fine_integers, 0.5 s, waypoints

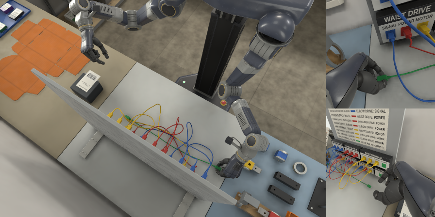R 415 -363 272, -1 62 -79, 96 23 17, 12, tips 15 28 124, 15 66 125, 7 44 75, -9 40 66, -22 40 59. L 510 313 19, 9 -36 -93, -97 -25 0, 2, tips 16 -34 124, 17 -58 125, 6 -44 70, -9 -41 62, -21 -39 56. Base. Camera 738 181 1056, -31 -23 -92, -54 84 -3
41525,-36348,27234,-15735,-21228,-7199,1228,1470,2756,12442,1487,6589,12504,653,4379,7452,-942,3982,6553,-2161,3953,5923,51020,31274,1873,22701,-17676,4355,152,1558,-3428,12419,1672,-5798,12509,625,-4363,7035,-946,-4051,6209,-2066,-3933,5631,0,0,0

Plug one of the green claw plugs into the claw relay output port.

41437,-36358,27269,-15735,-21230,-7209,1264,1483,2714,12443,1465,6562,12495,633,4410,7423,-947,3979,6520,-2151,3953,5932,40419,29122,2191,23420,-16917,4483,0,1731,-5061,11877,1883,-4263,11905,631,-4374,6447,-1004,-4140,5654,-2105,-4068,5224,-6,0,-1
